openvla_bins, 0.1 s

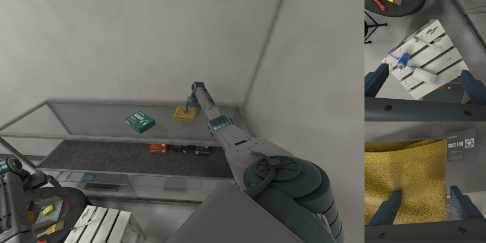R 75 -65 989, -14 76 64, 97 24 -7, 76. L -626 332 586, 0 78 62, 75 -41 52, 110. Camera 1617, 0 -78 -62

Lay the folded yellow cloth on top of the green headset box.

128 128 128 128 128 128 175 128 128 128 128 128 128 255
